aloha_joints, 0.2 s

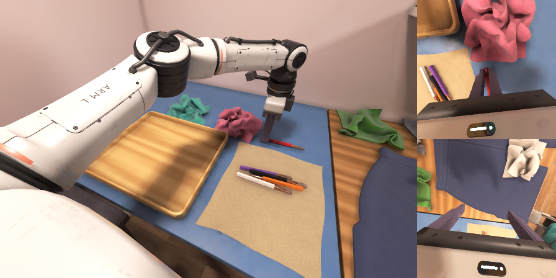R joints 119 35 -105 77 112 -98 -56, 521 -222 161, 0 0 -100, -99 -12 0, 128. L joints 100 9 -110 46 110 -84 -46, 612 113 12, 0 0 -100, 99 15 0, 13. Torso joints 202. Base. Head 32 42. Camera 141 44 398, 63 39 -67, 53 -85 0
[1.748, 0.150, -1.916, 0.808, 1.918, -1.468, -0.811, 0.10, 2.080, 0.603, -1.829, 1.346, 1.962, -1.706, -0.977, 1.00, 0.202, 0.000, 0.000, 0.000, 0.558, 0.733]

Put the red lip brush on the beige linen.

[1.747, 0.151, -1.916, 0.809, 1.918, -1.467, -0.810, 0.07, 2.079, 0.602, -1.829, 1.345, 1.962, -1.706, -0.977, 1.00, 0.202, 0.000, 0.000, 0.000, 0.561, 0.733]
